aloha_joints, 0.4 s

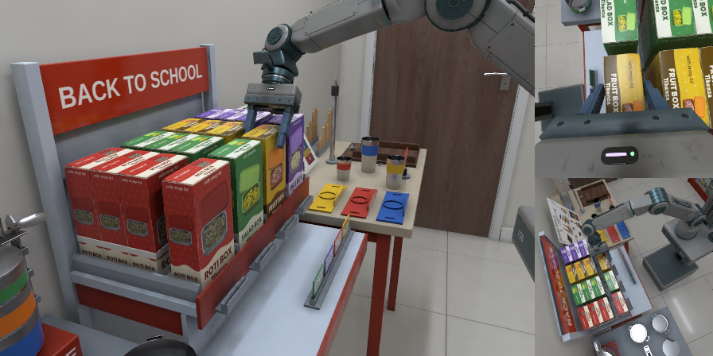R joints 6 45 -12 65 43 80 70, 696 -7 249, 6 56 -82, 99 -11 0, 65. Torso joints 542. Base. Camera 451 785 478, 27 -90 -35, -96 -28 -2
[0.098, 0.786, -0.211, 1.138, 0.758, 1.399, 1.220, 0.59, 0.542, 0.000, 0.000, 0.000]

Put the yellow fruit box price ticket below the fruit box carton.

[0.106, 0.783, -0.213, 1.125, 0.755, 1.416, 1.223, 0.59, 0.542, 0.000, 0.000, 0.000]
